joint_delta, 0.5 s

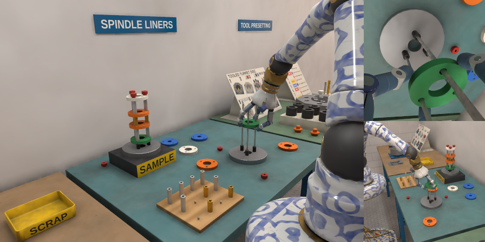R joints 70 29 33 102 -2 36 -40, 477 -324 964, 37 -1 -93, 93 -3 37, 70, tips 0 -25 148, 48 26 148, -43 26 148. Torso joints 519. Base. Camera -69 540 1289, 71 -64 -29, -68 -73 -4

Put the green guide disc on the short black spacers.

R475563470528477410501484t500503498i494499500m504498499 B500500500
